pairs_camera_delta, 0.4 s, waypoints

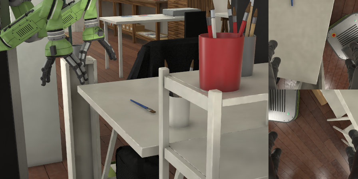R -248 -34 1456, 12 94 32, 96 -4 -26, 126, tips 18 -74 147, 18 74 147, -18 74 147, -18 -74 147. L -160 -126 1790, 15 96 22, -88 23 -42, 126, tips 18 74 147, 18 -74 147, -18 -74 147, -18 74 147. Camera 508, -2 -97 -26

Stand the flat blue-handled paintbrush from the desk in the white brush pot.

R: position x=+0 y=+35 z=+9 | L: position x=+1 y=+34 z=+10
